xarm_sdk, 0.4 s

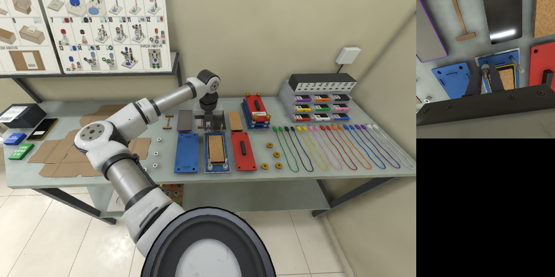R 737 0 69, 0 0 -100, 3 -100 0, 17. Base. Head 0 50. Camera 247 0 575, 64 0 -77, 0 -100 0
arm.set_servo_cartesian([736.5, 0.3, 68.8, 179.8, 0.1, 1.9])
arm.set_gripper_position(131)
base.move(0.0, 0.0, 0.0)
head.move(0.1, 50.0)

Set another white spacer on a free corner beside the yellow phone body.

arm.set_servo_cartesian([736.5, -0.3, 40.7, 179.7, 0.0, 1.9])
arm.set_gripper_position(70)
head.move(0.3, 50.0)
